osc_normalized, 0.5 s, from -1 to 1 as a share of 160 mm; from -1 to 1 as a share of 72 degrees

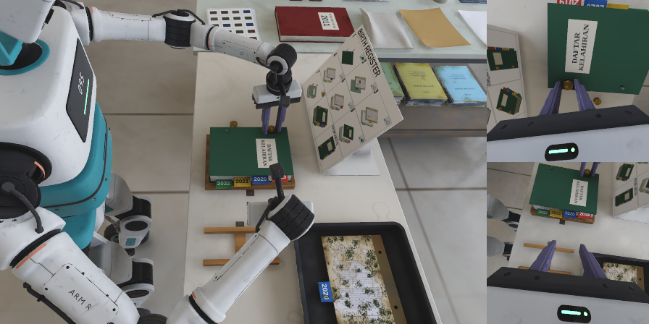R 509 -179 924, 7 50 -87, 99 -14 0, 60. L 593 126 870, 1 0 -100, -100 -8 -1, 33. Base. Camera 346 -534 1656, 14 56 -81, 98 -18 5

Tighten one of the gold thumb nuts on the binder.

[0.000, 0.000, 0.000, 0.000, 0.000, 0.000, 0.07, -0.001, -0.003, 0.000, -0.010, 0.004, 0.812, 0.49, 0.000, 0.000, 0.000]
